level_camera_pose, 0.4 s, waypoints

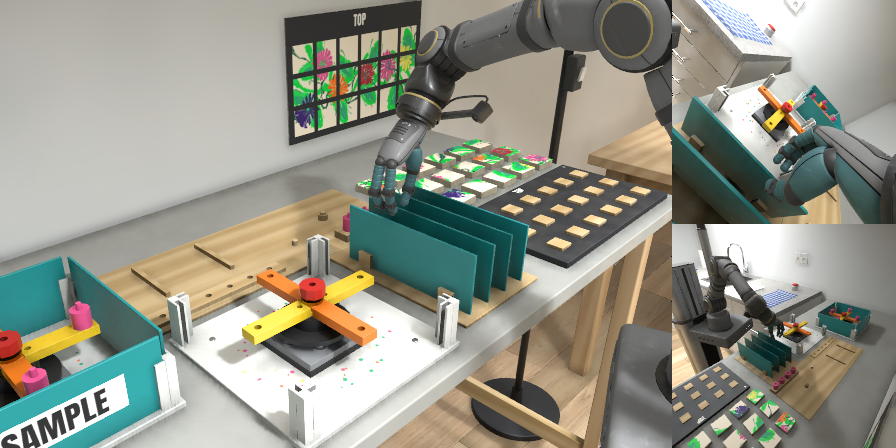R 85 362 824, 0 100 0, -72 0 -69, 19, tips 13 23 104, 20 55 105, 5 55 105. Base. Camera 478, 0 43 90, 100 0 0
R521591456500600500428500431019t500500500i500500500m500500500 B500500500

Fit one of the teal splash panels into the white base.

Ri500500501m500500501 B471519500
